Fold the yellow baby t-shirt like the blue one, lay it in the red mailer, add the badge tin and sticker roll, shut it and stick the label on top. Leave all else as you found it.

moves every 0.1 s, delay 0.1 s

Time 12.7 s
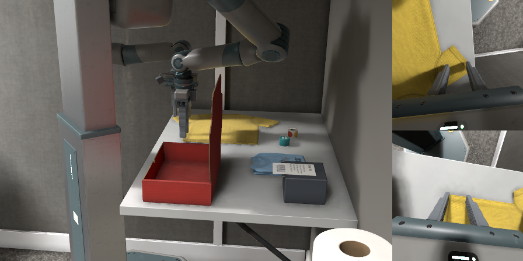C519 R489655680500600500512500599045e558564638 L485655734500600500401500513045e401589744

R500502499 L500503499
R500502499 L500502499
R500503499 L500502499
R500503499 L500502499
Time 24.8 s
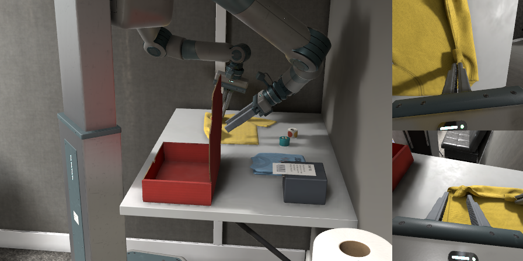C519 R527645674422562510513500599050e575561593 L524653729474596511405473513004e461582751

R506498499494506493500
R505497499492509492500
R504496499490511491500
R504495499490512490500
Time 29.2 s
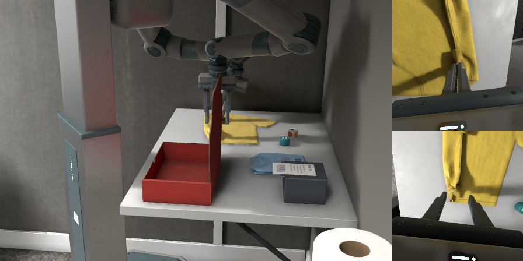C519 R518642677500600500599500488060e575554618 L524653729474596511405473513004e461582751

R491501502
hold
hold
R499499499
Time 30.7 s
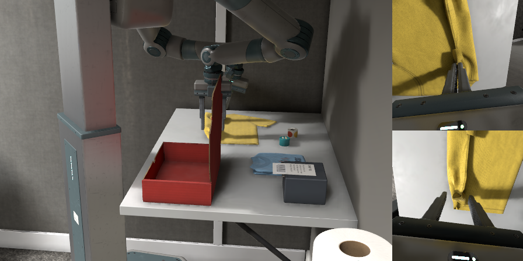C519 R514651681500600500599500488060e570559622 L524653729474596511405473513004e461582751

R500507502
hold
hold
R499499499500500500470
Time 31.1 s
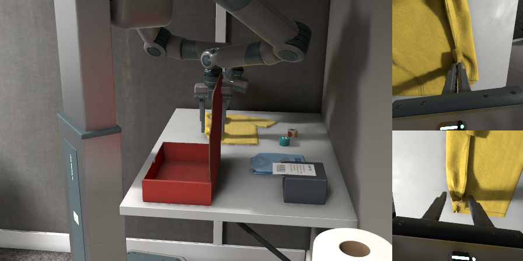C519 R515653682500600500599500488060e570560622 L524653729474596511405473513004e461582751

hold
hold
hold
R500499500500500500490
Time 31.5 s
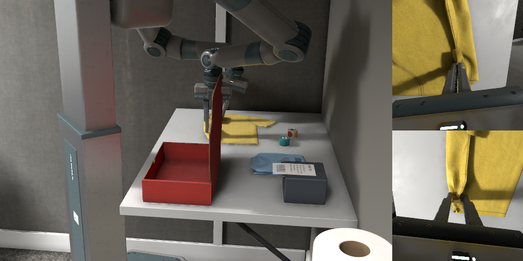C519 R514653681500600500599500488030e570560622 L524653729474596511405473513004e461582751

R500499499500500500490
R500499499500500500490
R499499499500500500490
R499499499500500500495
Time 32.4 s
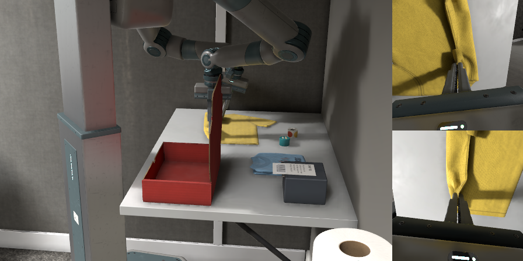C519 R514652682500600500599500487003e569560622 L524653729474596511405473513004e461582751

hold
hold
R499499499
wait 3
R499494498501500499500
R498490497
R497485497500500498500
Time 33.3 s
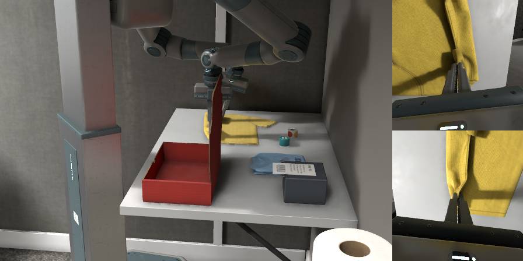C519 R514652681500600500599500488003e570560622 L524653729474596511405473513004e461582751

R495483497500500498500e503492507
R493483498500500498500
R491484498500500497500
R489488499499500497500
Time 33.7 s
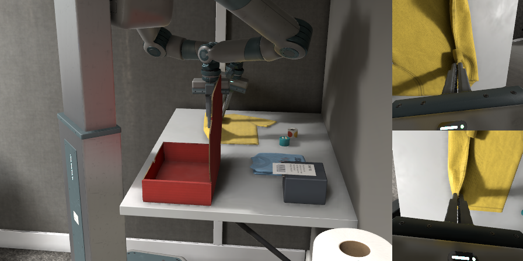C519 R513647681502600500599498487003e570558624 L524653729474596511405473513004e461582751

R488491500499500496500
R486496501499500496500
R482499502500500495500
R480501503500500495500
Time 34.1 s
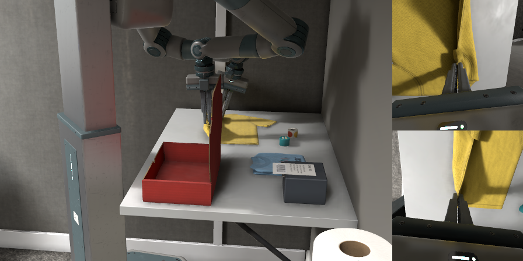C519 R509643681506600499599494487003e568558628 L524653729474596511405473513004e461582751

R479501504499500494500
R481502504499500494500
R483503504499500494500
R485506504500499495500
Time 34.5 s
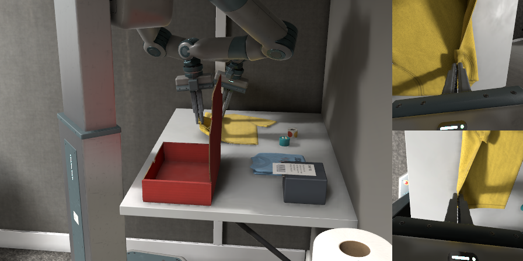C519 R502644683513599498598487487003e561562636 L524653729474596511405473513004e461582751

R487508503500500495500
R490509503500500496500
R492508502500500497500
R495505501500500498500
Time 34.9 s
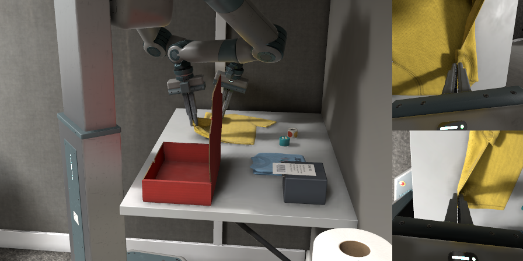C519 R498647684519598498597481488003e555565641 L524653729474596511405473513004e461582751

hold
hold
hold
hold
hold
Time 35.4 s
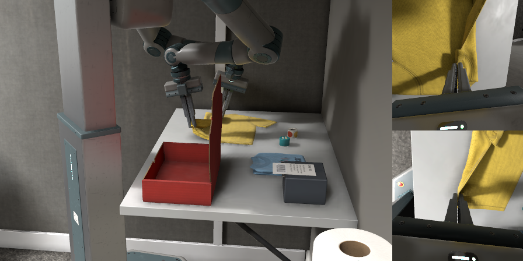C519 R496648685521598498597479488003e553566642 L524653729474596511405473513004e461582751

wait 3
R499502498500500502500
R498505498500500504500
R497507498501500506500
R497508498501500508500e509499488
R496507497501499509500
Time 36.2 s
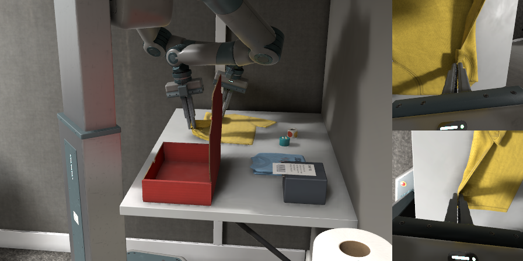C519 R496650684517599498598483487003e554567640 L524653729474596511404473513004e461582751

R497506497501499510500
R497503497502500513500
R498501497502500517500
R501500496503500519500
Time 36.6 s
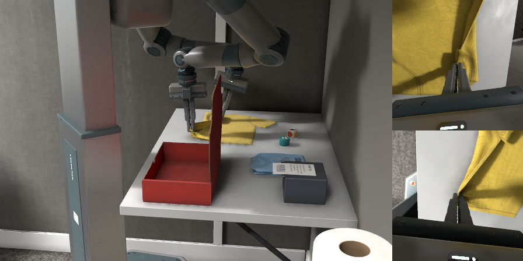C519 R495652684505600499599495488003e558566635 L524653729474596511405473513004e461581751

R505499496503500521500
R508498495503500521500
R509497495503500522500
R509497495503500522500
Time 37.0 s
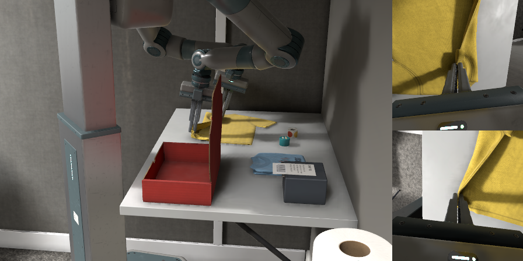C519 R496652683481598502597519488003e566565622 L524653729474596511405473513004e461581751

R509497496503500522500
R509498496503500521500
R507498497503500520500
R506499497502501518500
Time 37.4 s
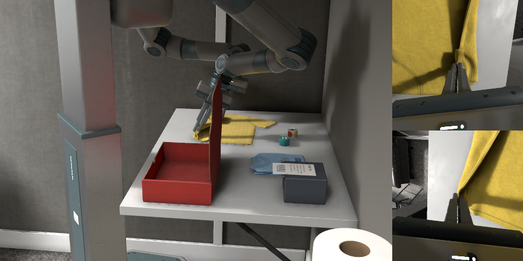C519 R500652681456589505589545490003e571564609 L524653729474596511405473513004e461581751

R505499497502501517500
R505500497503501517500
R505500497503500516500
R505501497502500514500
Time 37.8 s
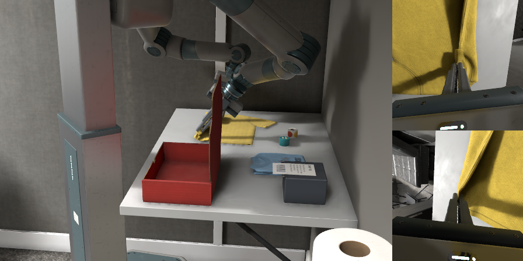C519 R502651681437578508577563490003e571566602 L524653729474596511405473513004e461581751

R504501498502500513500
R503501497501500511500
R502501497501500510500
R501500498e497504501
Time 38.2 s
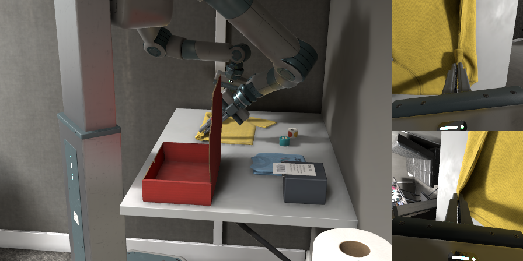C519 R504652680425566509565575492003e568570598 L524653729474596511405473513004e461581751

hold
hold
hold
hold
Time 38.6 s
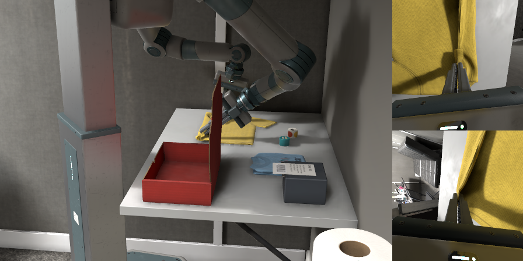C519 R504652679422562510561579492003e567571598 L524653729474596511405473513004e461582751

hold
R499499500
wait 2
R499499500500500500510 L500499500500500500524
R499498500 L502499499500500499500
L503499499500500498500
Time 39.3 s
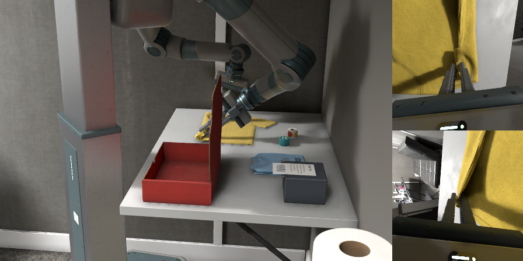C519 R504652680422562510562578492013e567571598 L524653729474596511405473513026e461582751

R499497499 L504499499499499497500
R499497499500500501500 L504499499499499497500
L504499499499499497500
R500498499500500500500 L505499499499500496500
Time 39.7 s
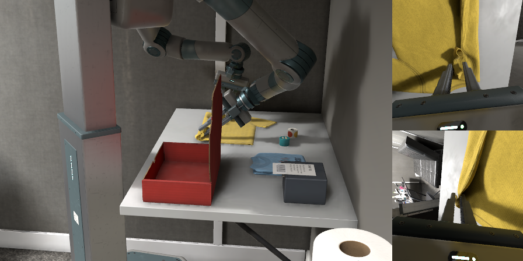C519 R504652680422562510561579492013e567571598 L526653728477597510404476512028e461582751

R501498499500500499500 L507499499499500496500
R503498499500500498500 L508499499499500495500
R505498499500500497500 L509499498499500495500
R508498499500500496500 L510499498499500495500
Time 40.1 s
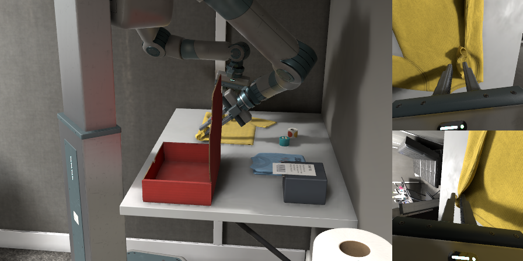C519 R505651679423562510562578492013e568570598 L528653728482598508403481512028e460582752

R511498498500500496500 L512499498499500495500
R513499498500500496500 L513499498499500495500
R515499498499500496500 L514499498498500495500
R517498498499500496500 L515499498498500494500
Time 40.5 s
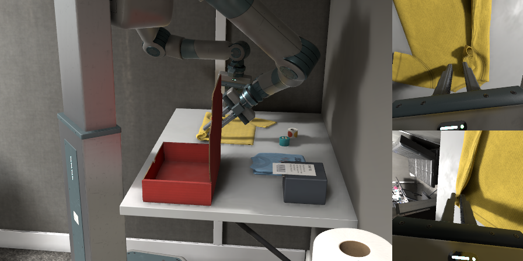C519 R509651679426566510566575492013e569568597 L533653728488599507402487513028e460582752

R518497498499500496500 L516499498498500494500
R518497497500500495500 L516498498498500494500
R518496497500500493500 L517497497498502494500
R520494496499500490500 L517494497498505495500
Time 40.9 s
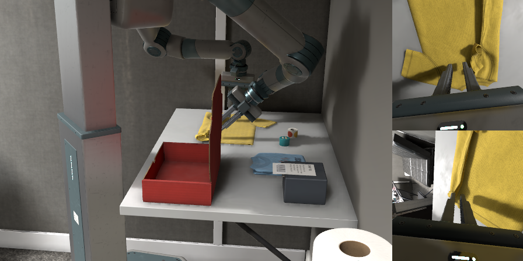C519 R516650678429570509570571491013e572565597 L538653727495600504401494513028e461582751

R521491496498500486500e517476502 L518491496498508495500
R521489495498500484500 L519487496497509495500
R522488495498500483526 L519485496497510495512
R521490494498500484500 L519486496498510496500
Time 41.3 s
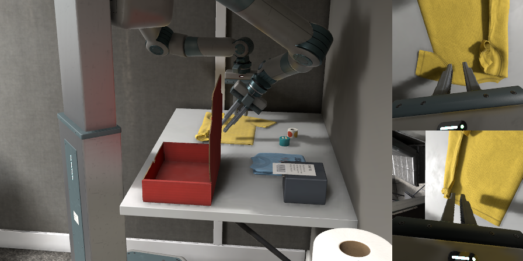C519 R523647677442581508581558490013e577558596 L545650726501600501402501522031e463580752

R520492494498500485500 L519489496499510497500
R518495494498499486500 L518492496499509499500
R517496494498499487500 L517494496500509500500
R516497494498500488500 L516494497500509501500
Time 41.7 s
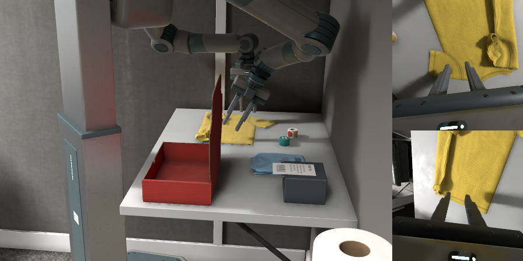C519 R531645675458591505590542489039e581551596 L552646725504600499406504533040e468578753

R516497495498500488500 L516495496500509501500
R515497494498500488500 L516495497500508501500
R514497494498500489500 L515496496500508501500
R513497494499500489500 L515496496501508500500
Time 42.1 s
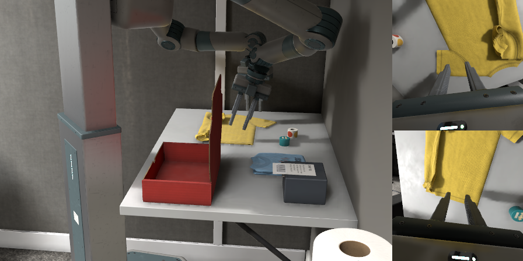C519 R537644673473596503595527488039e584546598 L559645723502600499410502544040e476574751

R512498494499500490500 L514496497501508500500
R511499494499500490500 L514497497501507501500
R510498495499500491500e502494506 L513497497500507501500
R509498495499500491500e502494506 L512498496500506501500
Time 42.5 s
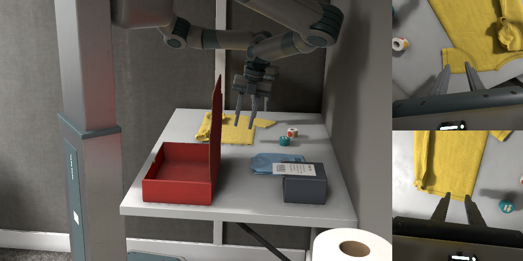C519 R541644671483599502598517488039e584545598 L563644722501600500414501552040e481572749

R509498495499500492500 L511498497500506500500
R508499495499500492500 L511498496500506500500
R507498496499500493500 L509498497500505500500
R506499496499500493500 L509498497500505500500
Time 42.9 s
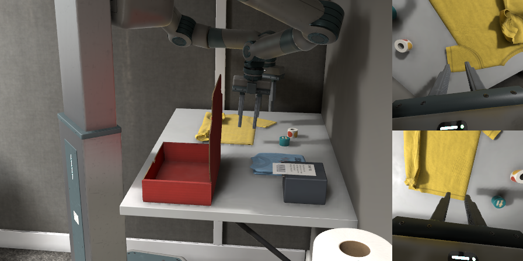C519 R545643669494600501599506488039e585543600 L568644721500600500419500559040e486570746

R505499496499500494500 L508498498501504500500
hold
L502499500
hold
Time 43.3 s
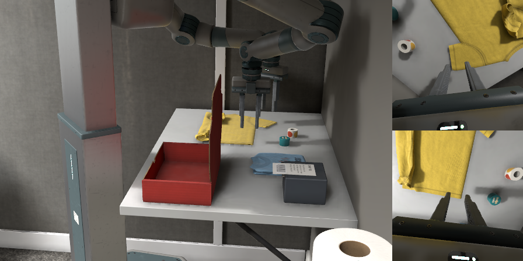C519 R546643668499600500599501488039e585543600 L570643721500600500421500561040e489569745

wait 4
L498499500
hold
hold
hold
R500504498500500500490 L500504499500501500493
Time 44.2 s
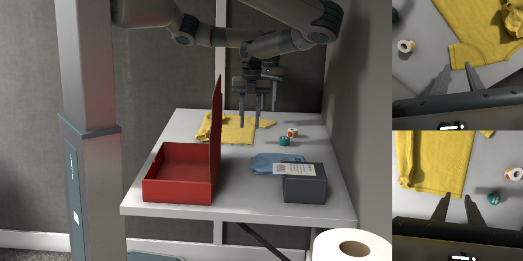C519 R546643668499600500599501488039e585543600 L570643721500600501421500561040e489569745

R501509497 L501509498500502500500
R501514496 L502514497499502500500
R502517495 L503516496499503500500
R502518495500500499500 L503517495500503500500
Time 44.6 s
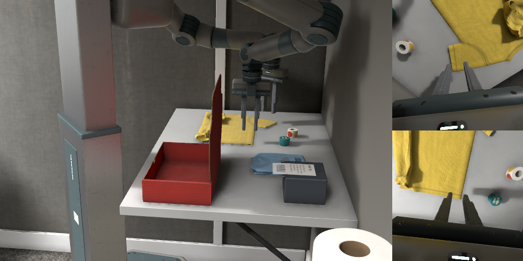C519 R547646668499600500599501488029e584545600 L571646720500600500422500563033e489569744

R502518495 L503518496500503500500
R502516496 L503516496
R501514496 L503513497500502499500
L501507498
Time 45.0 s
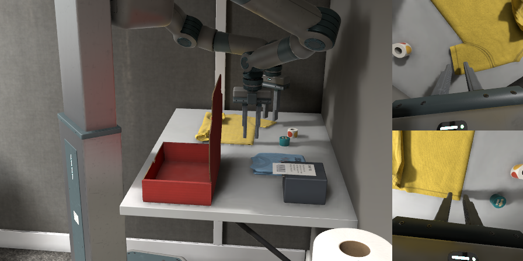C519 R548653666500600500599500488029e583548599 L572653719499600500424500565033e491570740

L500503500
R499500500
L499499500500500500500
hold
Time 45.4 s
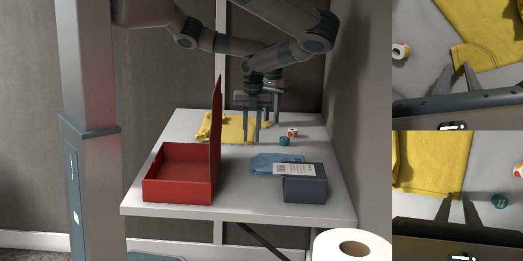C519 R548655666500600500599500488029e582549598 L573655719500600500425500566033e492571739

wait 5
R499500501 L499500500
R498501501 L499501500
R498502501 L499502500
R498502500 L499503500
R499502500 L499503499
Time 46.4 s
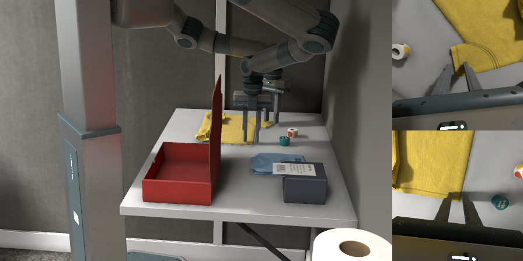C519 R548656666500600500599500488029e582550598 L573656719500600500425500566033e492571738

R499502500 L498503499
R499502500 L499502499
R499502500 L499502500
R499503500 L499503500
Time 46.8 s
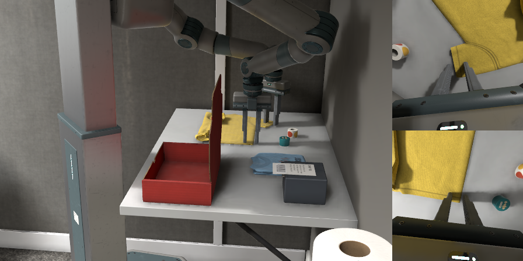C519 R548657666500600500599500488029e581550599 L573657718500600500425500566033e492571738

R499503500 L499503500
R499503500500500500497 L498503500500500500496
R498503500 L498503501
R498502500500500500495 L497503501500500500495
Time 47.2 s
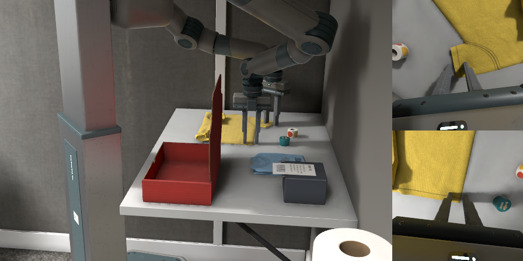C519 R548657666500600500599500488028e581551599 L573657718500600500425500566029e492571737

R498502500 L497503502
R498502500500500499495 L496502502499500500494
R497501500 L496502503
R497501500500500499497 L496503502499500500497
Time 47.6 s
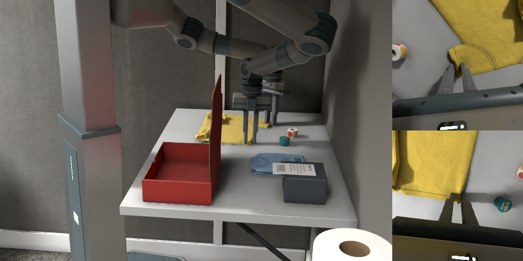C519 R547657666500600500599501488018e581551599 L573657719499600500425499566018e492571738

R496502500 L496502502
R496502500500500500497 L496502502500500500496
L495502503
R495502500500500500494 L495502503500500500494
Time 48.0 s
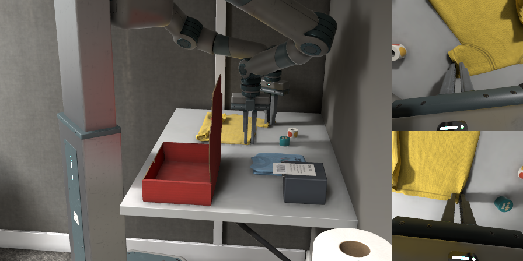C519 R546657666500600500599500488012e581551599 L572657719499600500425500566011e491571738

R494501500500500500494 L494503504500500500494
R494501500 L494502504
R495502500
L496503502
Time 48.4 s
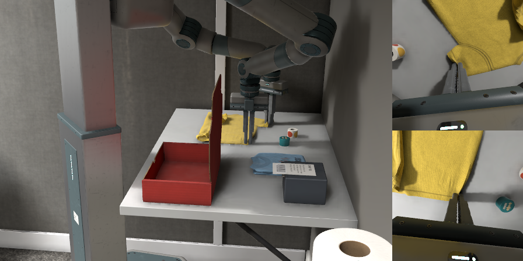C519 R545657667500600500599500488004e581552599 L571657720500600500425500566004e490571740

hold
hold
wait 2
Le499504496
Le496510490
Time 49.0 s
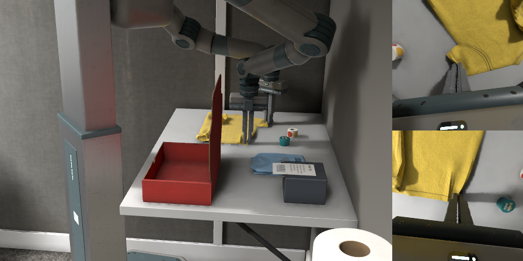C519 R545657667500600500599500488004e580552600 L571657721500600500425500566004e490571740

L497503500500500500500e495514484
Le494516480
Le495516479
Le496515478
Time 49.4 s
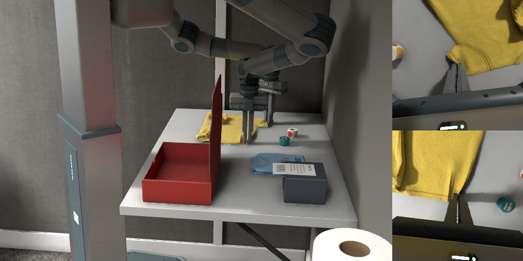C519 R545657667500600500599500488004e580552600 L571657721500600499425500566004e488575736

L497503501e497511482
Le499506488
hold
hold
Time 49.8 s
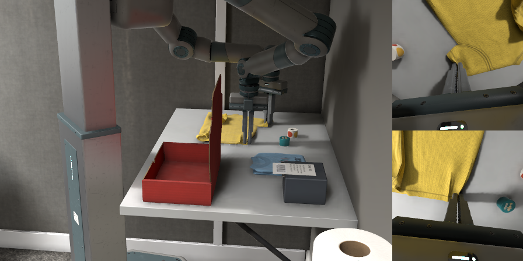C519 R545657667500600500599500488004e580552600 L571657721500600499425500566004e487580730

hold
R498500499499500499500 L496498501500498499500
R498498499499500498500 L495494501500496498500
R498496499499500497500 L494489501500494497500
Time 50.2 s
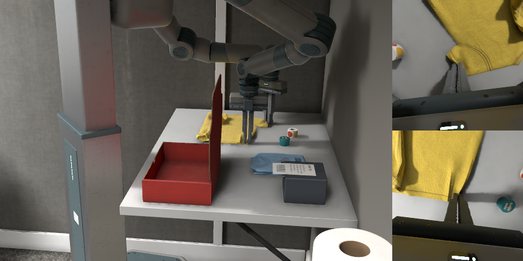C519 R545657667500600500599500488004e580552600 L570657721500600500424500565004e486580730

R497495500500500496500 L493485501500493496500
R497493500500500496500 L492483500500493496500
R497493500500500495500 L491482501500492495500
R497493500499500495500 L491482501500492495500
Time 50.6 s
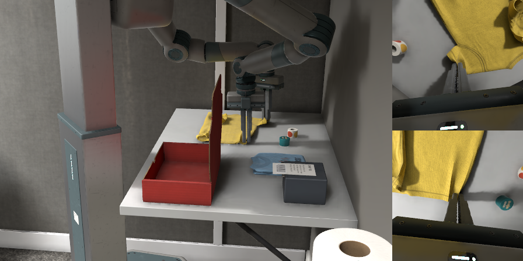C519 R544655667506600499599494488004e580552601 L568652721506600500419505558004e479583733

R496493500499500495500 L490482501500491495500
R496493501499501495500 L487484501500490495500
R495493501499501494500 L486484501500489495500
R494493501499500493500 L483484502500488494500
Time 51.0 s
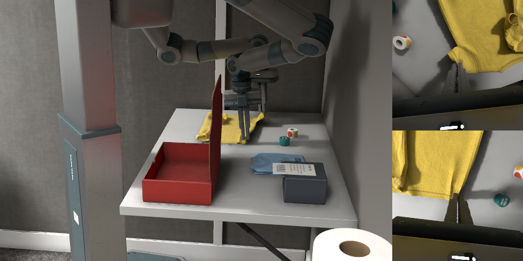C519 R543653667511599498599489487004e580552603 L565646721512599501414510549004e474585735

R494493500499500493500 L482484502499487493500
R493494500499500492500 L478485502498486492500
R492494500499500492500 L476485503497486492500
R491494500499500491500 L473487503497485492500
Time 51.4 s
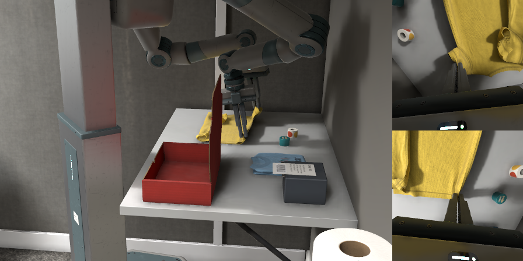C519 R541651667520598497597480488004e578554608 L558641722520598502408518535004e464590736

R490494501499500491500 L471488504497485492500e462514496
R490495501498500491500 L471492503496484492500
R490497501498500491500 L471494503496485492500
R491498500499500491500 L472498503495485493500
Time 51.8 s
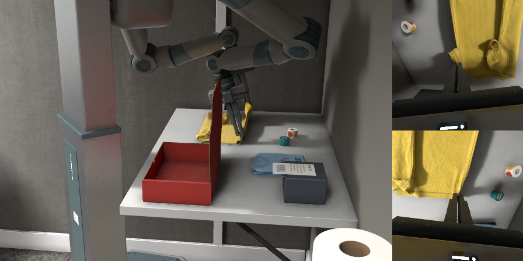C519 R538649667530595496595470488004e575556614 L549637724530596502406529516003e449595735

R491500500499500491500 L472502503494486493500
R491501501499500491500 L473505502494486493500
R491502500499500491500 L473507502494486492500
R492502501499500491500e486508519 L474508502494487492500
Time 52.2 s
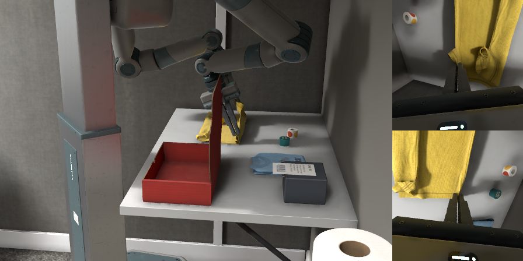C519 R535650668540591494591460488004e570560620 L539638725538593502407538497003e434598733

R492502500499500491500 L475509503494487493500
R492502500499500492500 L477510502494488493500
R493502500499500493500 L479510502494489494500e464502484
R494502500499500493500 L482510501493491494500e468501486
